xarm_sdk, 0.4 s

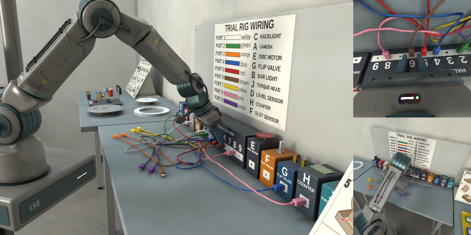R 562 383 910, 38 32 -87, -62 78 1, 27. Base. Camera 768 -618 1237, -33 91 -24, 94 34 0
arm.set_servo_cartesian([562.4, 382.8, 909.7, 179.2, 30.0, -141.9])
arm.set_gripper_position(207)
base.move(0.0, 0.0, 0.0)

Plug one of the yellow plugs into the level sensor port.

arm.set_servo_cartesian([511.6, 387.3, 932.9, 179.3, 30.1, -129.7])
arm.set_gripper_position(231)
